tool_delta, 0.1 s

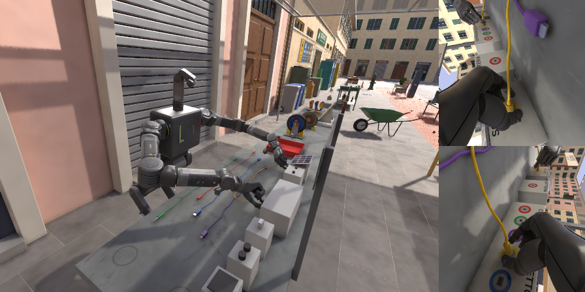R 223 599 788, 66 66 -37, 50 0 87, 12, tips 15 28 124, 15 67 125, 6 43 74, -10 40 65, -22 39 59. L 468 611 1199, 70 56 -45, 54 0 84, 13, tips 15 -27 124, 15 -68 126, 7 -43 74, -10 -40 66, -21 -39 59. Base. Camera 653, 2 38 93, 100 -5 0

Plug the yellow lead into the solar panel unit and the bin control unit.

R505500497501495501499t500499500i499499500m500500500r500500500l500500500 L500500500500500500499t500500500i500500500m500500500r500500500l500500500 B500500500
